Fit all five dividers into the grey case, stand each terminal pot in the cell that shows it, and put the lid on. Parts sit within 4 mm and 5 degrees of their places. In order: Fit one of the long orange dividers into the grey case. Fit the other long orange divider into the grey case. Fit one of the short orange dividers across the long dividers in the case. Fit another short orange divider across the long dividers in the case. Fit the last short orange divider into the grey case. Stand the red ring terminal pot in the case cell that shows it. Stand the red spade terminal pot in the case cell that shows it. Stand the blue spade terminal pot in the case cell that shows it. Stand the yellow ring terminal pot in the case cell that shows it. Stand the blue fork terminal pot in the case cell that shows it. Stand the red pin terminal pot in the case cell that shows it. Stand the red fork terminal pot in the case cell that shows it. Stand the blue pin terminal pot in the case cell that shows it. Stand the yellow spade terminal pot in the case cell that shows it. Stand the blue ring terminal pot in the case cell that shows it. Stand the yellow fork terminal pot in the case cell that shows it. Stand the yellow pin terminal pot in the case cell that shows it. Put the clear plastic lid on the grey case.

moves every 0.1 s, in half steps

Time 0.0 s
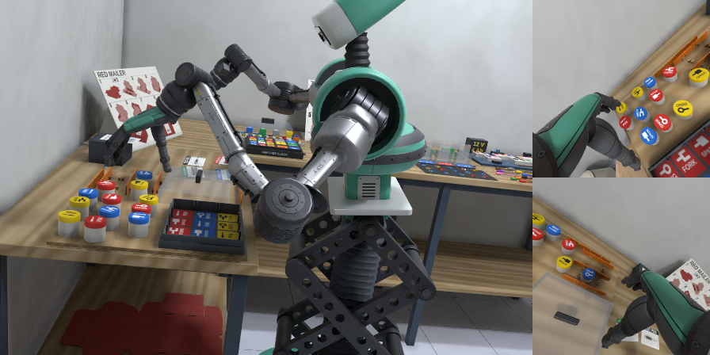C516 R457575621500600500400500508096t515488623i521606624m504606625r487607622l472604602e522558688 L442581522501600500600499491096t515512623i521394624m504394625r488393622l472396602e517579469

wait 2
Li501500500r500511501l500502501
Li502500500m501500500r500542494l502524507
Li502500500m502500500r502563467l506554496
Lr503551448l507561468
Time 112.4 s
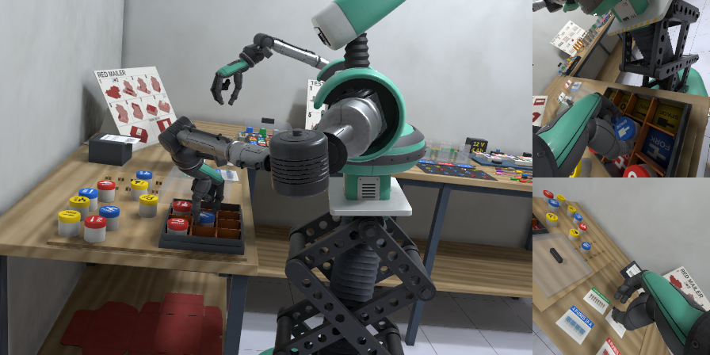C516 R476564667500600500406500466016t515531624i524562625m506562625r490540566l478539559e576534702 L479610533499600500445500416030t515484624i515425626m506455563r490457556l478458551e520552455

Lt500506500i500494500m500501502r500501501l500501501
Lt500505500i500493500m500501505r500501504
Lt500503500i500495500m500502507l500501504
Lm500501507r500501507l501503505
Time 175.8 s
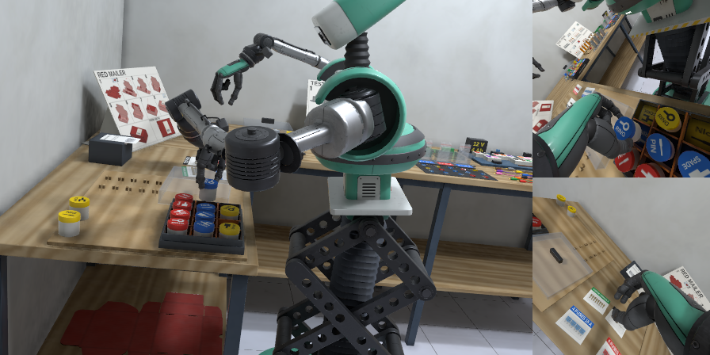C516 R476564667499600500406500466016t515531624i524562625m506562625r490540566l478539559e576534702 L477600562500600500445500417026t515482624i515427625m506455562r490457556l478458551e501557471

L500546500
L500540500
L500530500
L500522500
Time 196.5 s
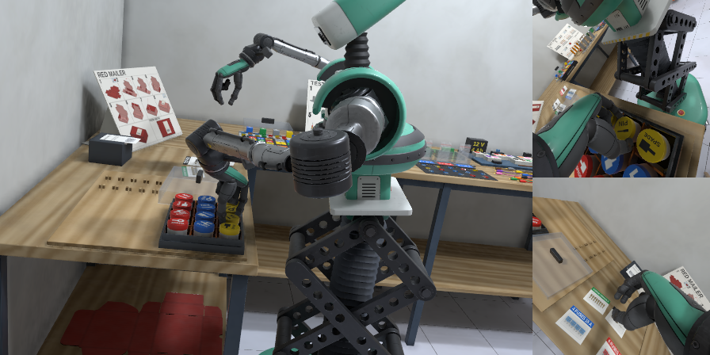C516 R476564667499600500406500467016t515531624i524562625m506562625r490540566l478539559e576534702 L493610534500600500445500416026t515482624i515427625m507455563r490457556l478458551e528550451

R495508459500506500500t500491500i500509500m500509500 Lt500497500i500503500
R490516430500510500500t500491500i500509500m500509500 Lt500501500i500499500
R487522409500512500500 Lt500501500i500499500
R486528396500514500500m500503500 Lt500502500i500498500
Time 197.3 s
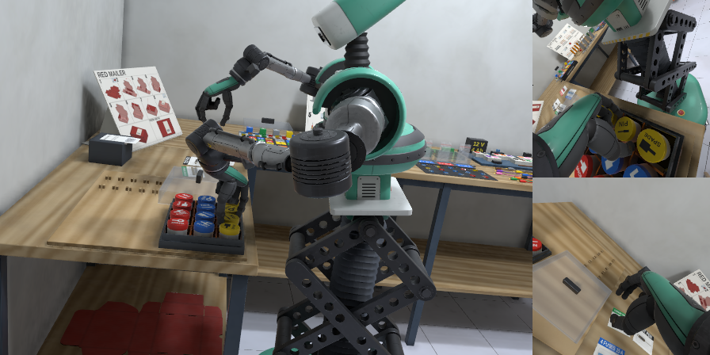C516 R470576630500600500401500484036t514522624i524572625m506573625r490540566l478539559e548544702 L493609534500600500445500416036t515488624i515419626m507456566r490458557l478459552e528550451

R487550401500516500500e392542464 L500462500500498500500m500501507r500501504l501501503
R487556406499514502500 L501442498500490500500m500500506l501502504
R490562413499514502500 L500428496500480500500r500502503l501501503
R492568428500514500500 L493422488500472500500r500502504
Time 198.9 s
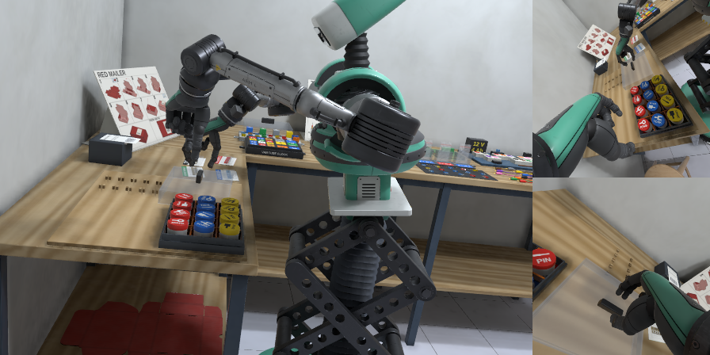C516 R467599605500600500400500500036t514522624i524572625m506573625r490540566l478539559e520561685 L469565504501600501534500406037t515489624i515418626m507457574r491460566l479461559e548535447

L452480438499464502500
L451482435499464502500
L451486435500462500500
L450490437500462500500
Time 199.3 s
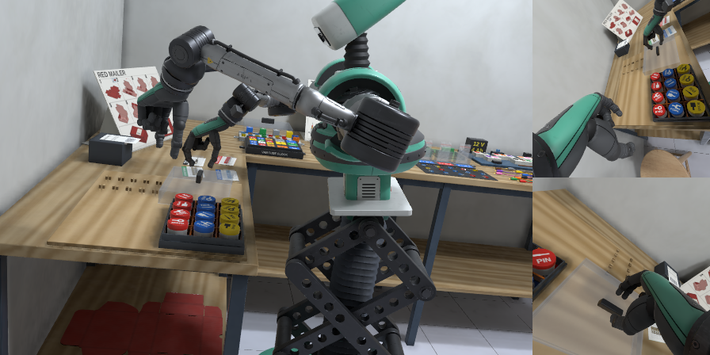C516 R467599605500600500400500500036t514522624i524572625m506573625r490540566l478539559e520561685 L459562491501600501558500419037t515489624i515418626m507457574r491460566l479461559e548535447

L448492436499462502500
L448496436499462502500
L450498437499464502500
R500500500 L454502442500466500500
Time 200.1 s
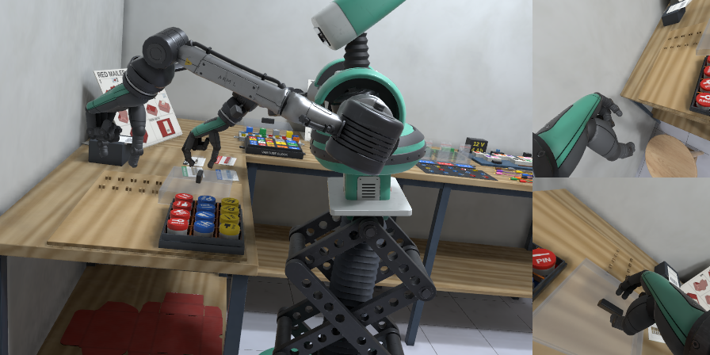C516 R467599605500600500400500500036t514522624i524572625m506573625r490540566l478539559e520561685 L443564470501600500586500449037t515489624i515418626m507457574r491460566l479461559e542537447

hold
L498502499500498500500
hold
hold
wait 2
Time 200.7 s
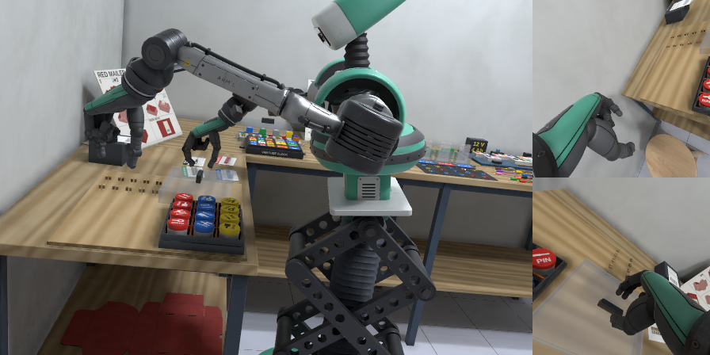C516 R467599605500600500400500500036t514522624i524572625m506573625r490540566l478539559e520561685 L442564470500600500587500450037t515489624i515418626m507457574r491460566l479461559e542537447

R500510500
R500522500e505500503
R500532500
R499534502499498502500
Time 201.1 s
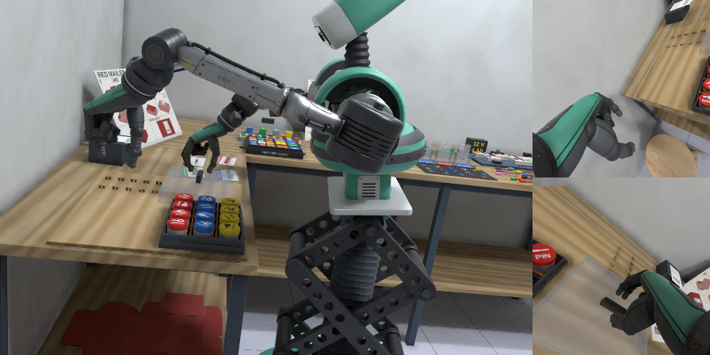C516 R467604605500600500400500500036t514522624i524572625m506573625r490540566l478539559e520562685 L442564470500600500587500450037t515489624i515418626m507457574r491460566l479461559e542537447

R500532500
R500522500
R500510500
hold
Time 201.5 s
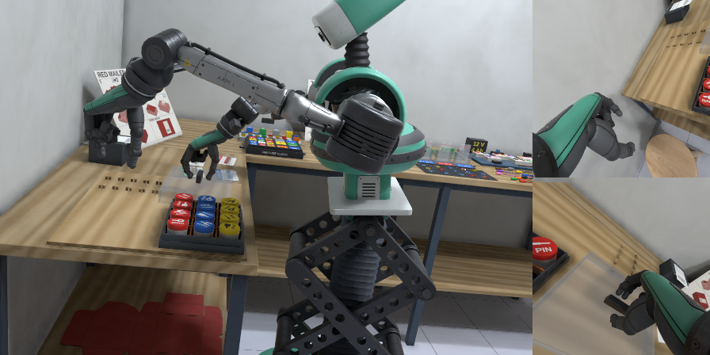C516 R467608605500600500400500499036t514522624i524572625m506573625r490540566l478539559e522564686 L442564470500600500587500450037t515489624i515418626m507457574r491460566l479461559e542537447

R502500501
hold
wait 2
Rt501505500i500495500m500495500
hold
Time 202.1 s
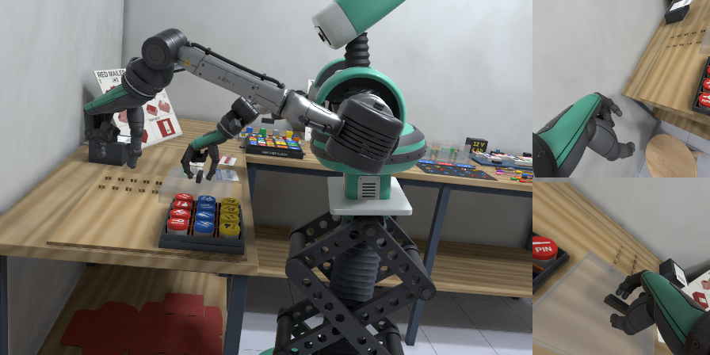C516 R467608605500600500400500499034t515523624i524571625m506572625r490540566l478539559e522564686 L442564470500600500587500450037t515489624i515418626m507457574r491460566l479461559e542537447

Ri500495500m500495500
Rt500504500i500495500m500495500
Ri500495500m500495500
Rt500503500i500495500m500495500
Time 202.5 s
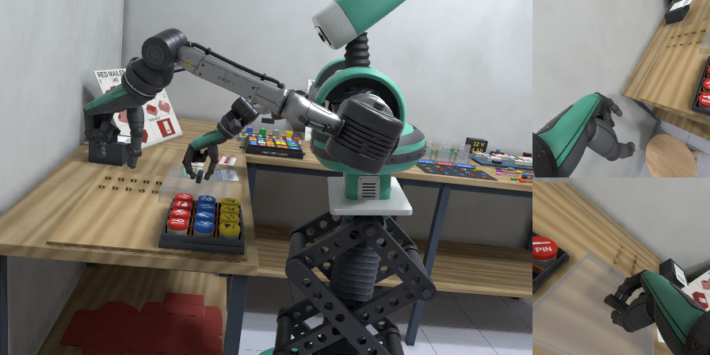C516 R467608605500600500400500499021t515528624i524564625m506565625r490540566l478539559e522564686 L442564470500600500587500450037t515489624i515418626m507457574r491460566l479461559e542537447

Rt500504500i500495500m500495500
Rt500504500i500495500m500495500
Rt500504500i500495500m500495500
Rt500504500i500494500m500495500
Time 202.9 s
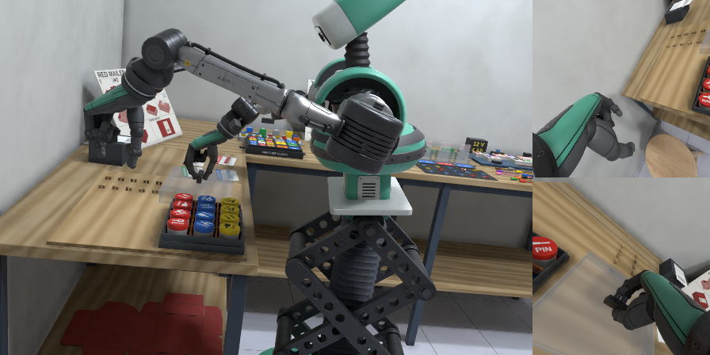C516 R467608605500600500400500499012t515532624i524559626m506559626r490540566l478539559e522564686 L442564470500600500587500450037t515489624i515418626m507457574r491460566l479461559e542537447

Rt500503499i500498499m500498499
Rt501510497i499496498m499497498r500500498l501501498
Rt501516494i498494497m499494496r500500497
Rt501517494i498492497m499493496l501500497
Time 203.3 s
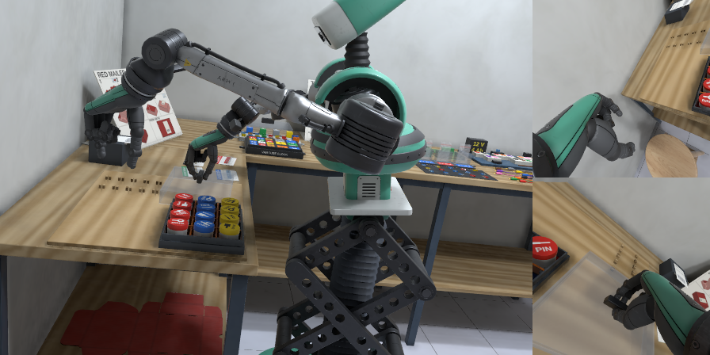C516 R467608605500600500400500499010t515533624i524558625m506558625r490540564l479540558e522564686 L442564470500600500587500450037t515489624i515418626m507457574r491460566l479461559e542537447

R500490500i498491497m500492497r500500497l501500498
R500474500t502516495m500492497r500500497l500500498
R502452494r500500497l500500498
R505430482r500500497l500500498
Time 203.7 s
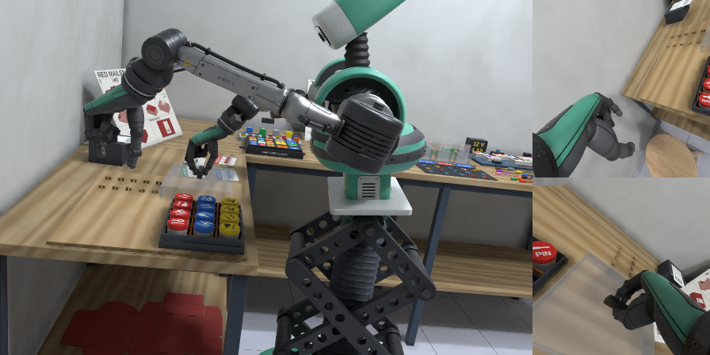C516 R467604604500600500400500500009t515534624i523557625m506558625r490540561l479540555e521562686 L442564470500600500587500450037t515489624i515418626m507457574r491460566l479461559e542537447

R507424459500498500500
R512432434r500501497l500501498e436484447
R516448413500498500500e426490426
R518462402500498500500e427494413
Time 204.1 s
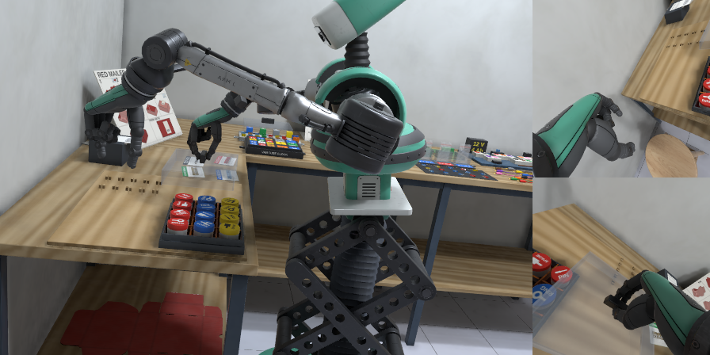C516 R469590592499600499400499498009t515534624i523557625m506558625r490541558l478540553e509559676 L442564470500600500587500450037t515489624i515418626m507457574r491460566l479461559e542537447

R520476399501496498500r500501498l500501498e435498406
R520482399e442496401
R520486399500498500500e450482404
R520490399499498502500r499502499e454452409
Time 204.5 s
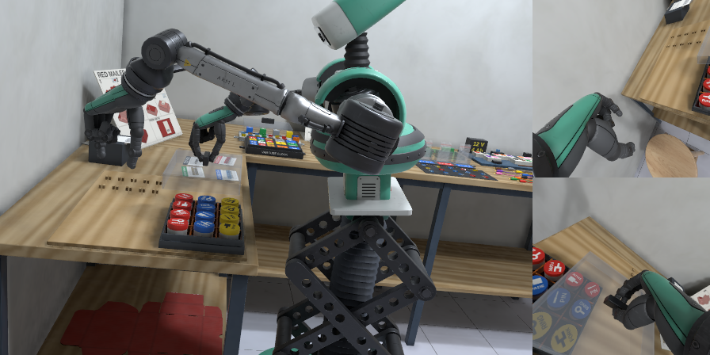C516 R473586571500600500400500496009t515534624i523557625m506558625r490542556l478541551e496558655 L442564470501600500587500450037t515489624i515418626m507457574r491460566l479461559e542537447

R521496397499496502500e462430411
R520504399e472442406
R518508405e485470409
R516516415498498499500e494496417
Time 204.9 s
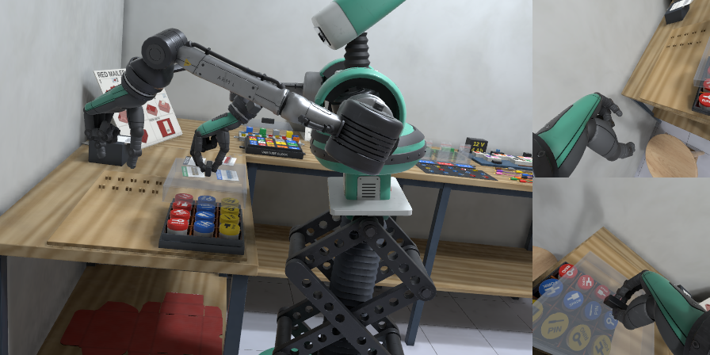C516 R477587550500600501400500495009t515534624i523557625m506558625r490543556l478541551e490547636 L442564470500600500587500450037t515489624i515418626m507457574r491460566l479461559e542537447

R512516437e498502440
R508518462e500498467
R504514483e500490486
R502508494e500486493
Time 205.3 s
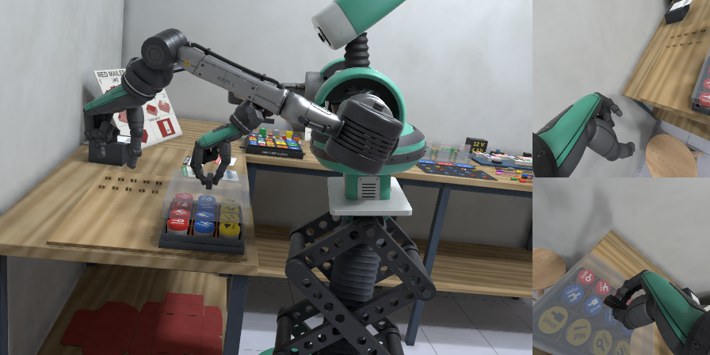C516 R479591540500600500400500494009t515534624i523557625m506558625r490543556l478541551e490546627 L442564470500600500587500450037t515489624i515418626m507457574r491460566l479461559e542537447

R501504498e498488499
R501500498
hold
hold
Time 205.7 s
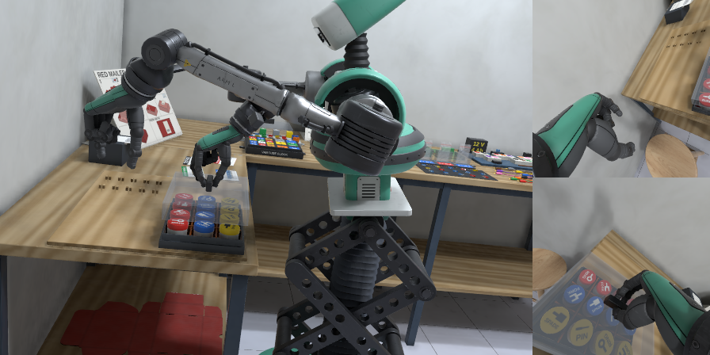C516 R479592540500600500400500494009t515534624i523557625m506558625r490543556l478541551e490545626 L442564470500600500587500450037t515489624i515418626m507457574r491460566l479461559e542537447

hold
hold
R499504502501498503500
R496512502501498506500
R498522503
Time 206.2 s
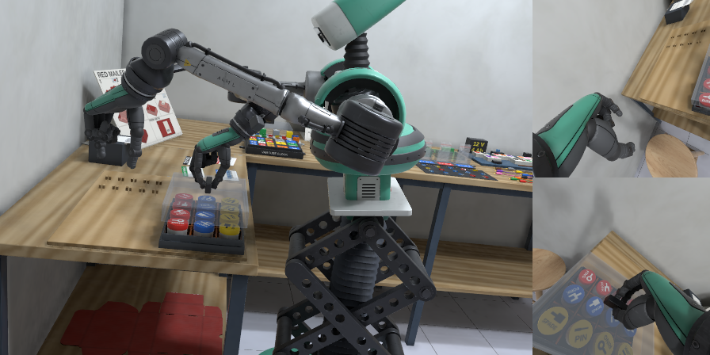C516 R478593540497600500400497493009t515534624i523557625m506558625r490543556l478541551e490545626 L442564470500600500587500450037t515489624i515418626m507457574r491460566l479461559e542537447

R499528502
R500526500
R500518500
R503512499
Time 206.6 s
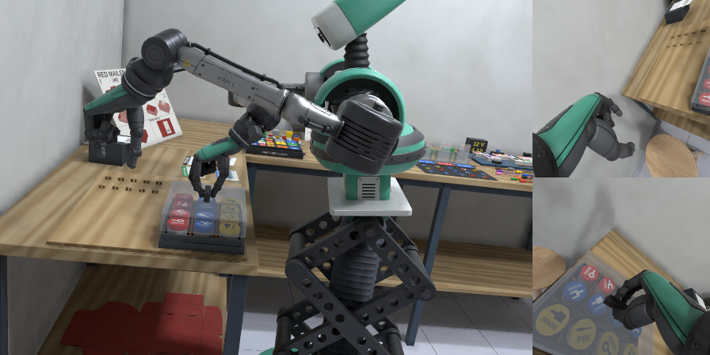C516 R478599540498600500400498493009t515534624i523557625m506558625r490543556l478541551e490547626 L442564470500600500587500450037t515489624i515418626m507457574r491460566l479461559e542537447

R500506500
hold
hold
R502498501
hold
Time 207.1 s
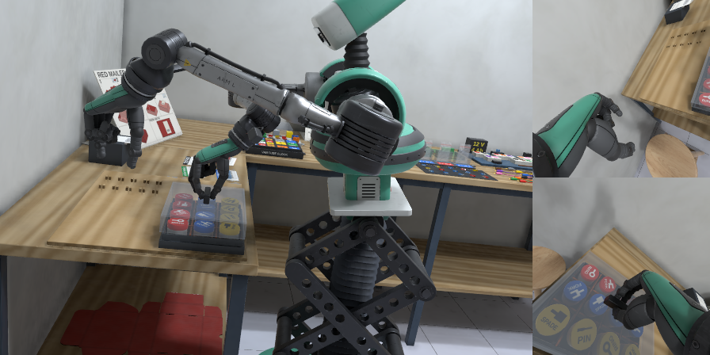C516 R478599540497600500400498493009t515534624i523557625m506558625r490543556l478541551e490548626 L442564470500600500587500450037t515489624i515418626m507457574r491460566l479461559e542537447

hold
hold
R500500500
R500504500501498503500
R503508499
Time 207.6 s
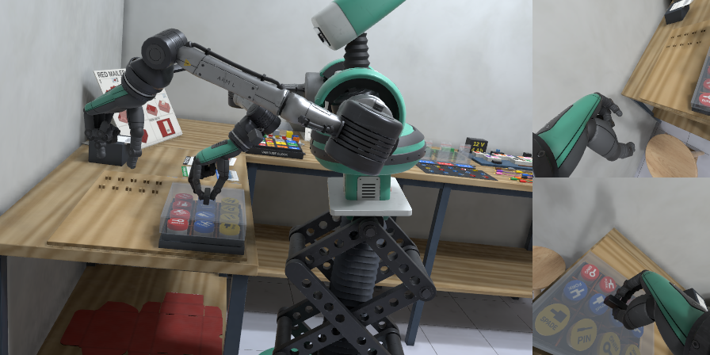C516 R478600540496600501400496492009t515534624i523557625m506558625r490543556l478541551e490548626 L442564470500600500587500450037t515489624i515418626m507457574r491460566l479461559e542537447

R503510499
R502510501
R500510500
R500510500
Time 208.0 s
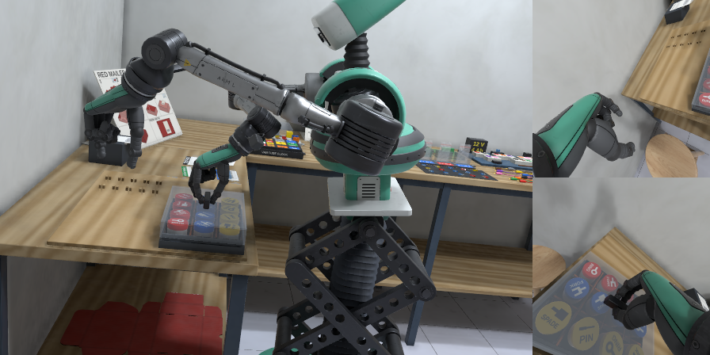C516 R478603540496600500400496492009t515534624i523557625m506558625r490543556l478541551e490549626 L442564470500600500587500450037t515489624i515418626m507457574r491460566l479461559e542537447

R500508500
R502504501
R502502501
hold
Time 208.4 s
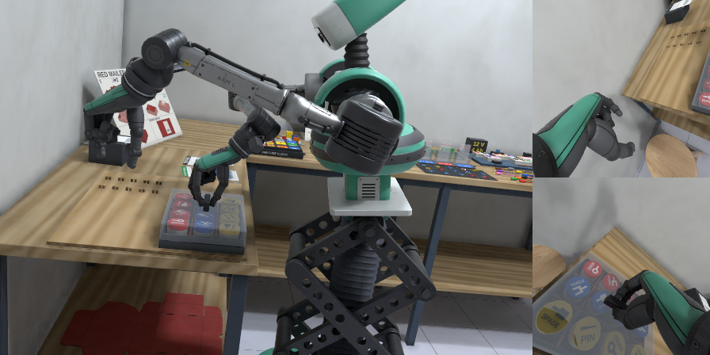C516 R478604540496600500400496492009t515534624i523557625m506558625r490543556l478541551e490550626 L442564470500600500587500450037t515489624i515418626m507457574r491460566l479461559e542537447

hold
R500498500
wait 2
Rt501513496i499493498m499494497
Rt500505499i500497499m500498499
Rt500499500i500501500m500501500
Rt500499500
Rt500498500i499502500m500502500
Rt500498500i500502500m500502500
Rt500495500i500506500m500506500r500499501l500500501
Rt500490500i500511500m500511500r500498504l500500503
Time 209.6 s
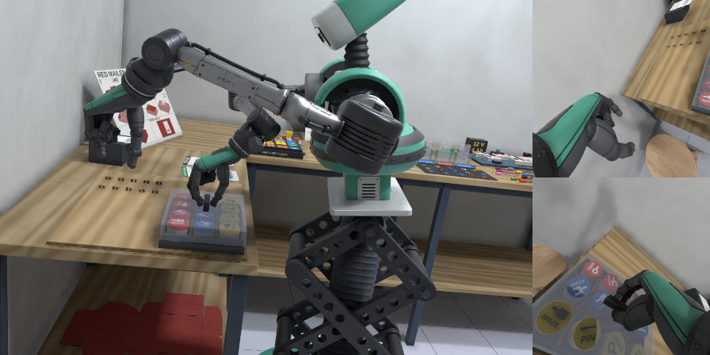C516 R478604540496600500400496492017t515529624i524561626m506562626r490543556l478541551e490550626 L442564470500600500587500450037t515489624i515418626m507457574r491460566l479461559e542537447

Rt500486500i500515500m500515500l500499503
Rt500484500i500517500m500517500r500499507l501498505
Rt500490500l501499503
Rl500500503
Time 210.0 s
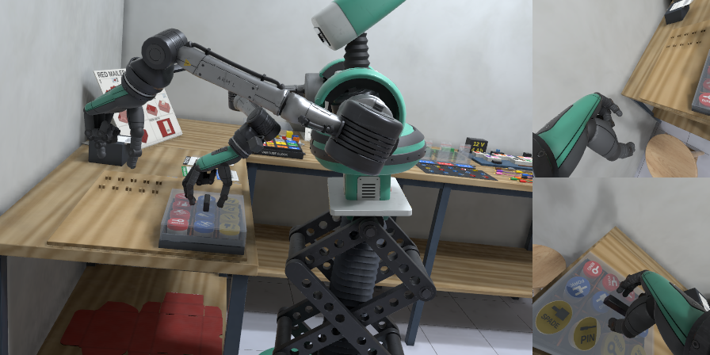C516 R478604540496600500400496492052t515513624i524580626m506580626r490541563l478540556e490550626 L442564470500600500587500450037t515489624i515418626m507457574r491460566l479461559e542537447

Rr500500502l500500502
Rt500499500r500500502
Rl501500501
R500486500l501500501e501506503
R500468500r500499501e501502503
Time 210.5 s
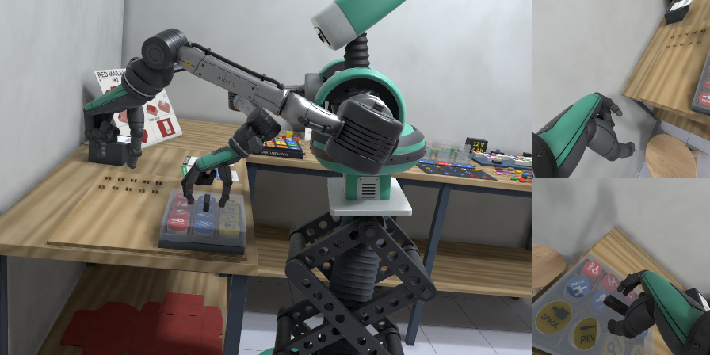C516 R478603540496600501400496492056t515511624i524582626m506582626r490541565l478540558e490550626 L442564470500600500587500450037t515489624i515418626m507457574r491460566l479461559e542537447

R502446501e498486503
R502430504l500499501e498472503
R503416514498500499500e497462512
R504408527499500497500e496434528
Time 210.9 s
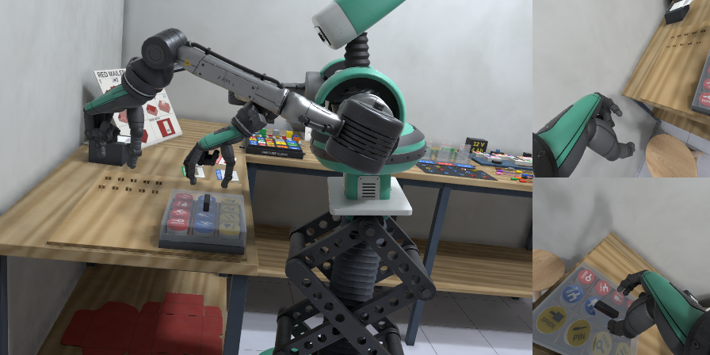C516 R479589541496600500400496492056t515511624i524582626m506582626r490540566l478539560e490546628 L442564470500600500587500450037t515489624i515418626m507457574r491460566l479461559e542537447

R507414548e500420545
R509424563499500497500e507416564
R513440580e513440580
R514456590500500496500e518470587
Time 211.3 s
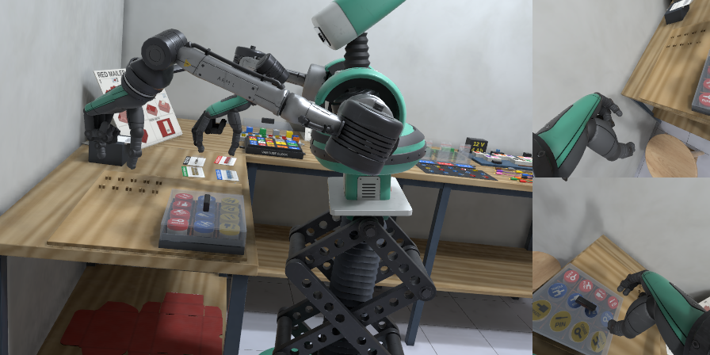C516 R481573554498600499400498492056t515511624i524582626m506582626r490540566l478539560e491530640 L442564470501600500587500450037t515489624i515418626m507457574r491460566l479461559e542537447

R514474590e521490585
R512490581
R510502559
R504508534501498498500
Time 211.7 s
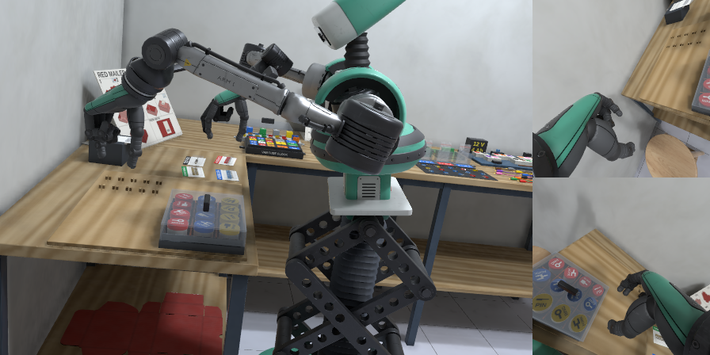C516 R483570570499600499400499492056t515511624i524582626m506582626r490540566l478539560e495530656 L442564470500600500587500450037t515489624i515418626m507457574r491460566l479461559e542537447

R502508516
R502504508
hold
hold
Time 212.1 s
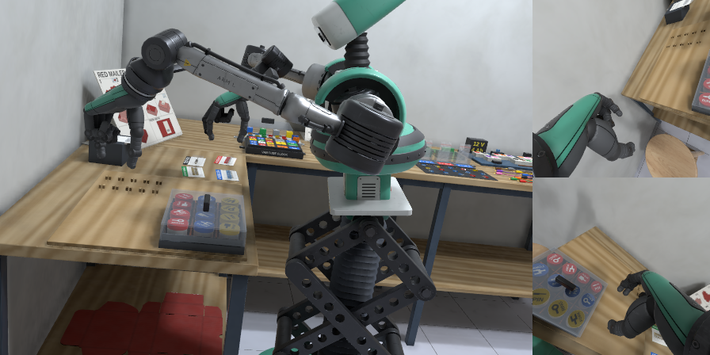C516 R484571572500600500400500491056t515511624i524582626m506582626r490540566l478539560e496531659 L442564470500600500587500450037t515489624i515418626m507457574r491460566l479461559e542537447

hold
hold
hold
hold
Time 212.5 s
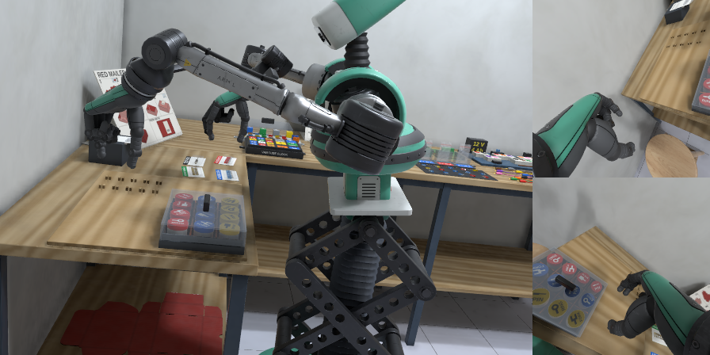C516 R484571572500600500400500491056t515511624i524582626m506582626r490540566l478539560e496531659 L442564470500600500587500450037t515489624i515418626m507457574r491460566l479461559e542537447

hold
hold
hold
hold
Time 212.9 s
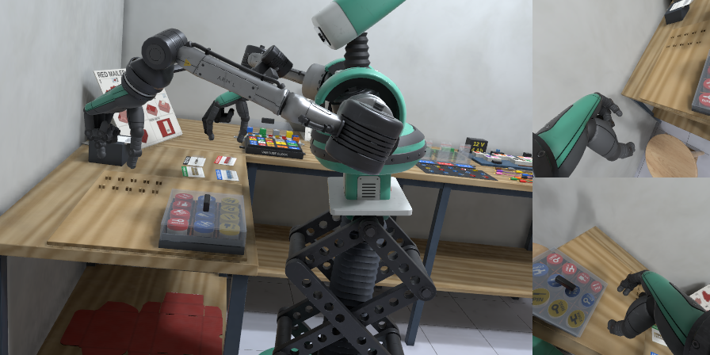C516 R484571572500600500400500491056t515511624i524582626m506582626r490540566l478539560e496531659 L442564470500600500587500450037t515489624i515418626m507457574r491460566l479461559e542537447

done
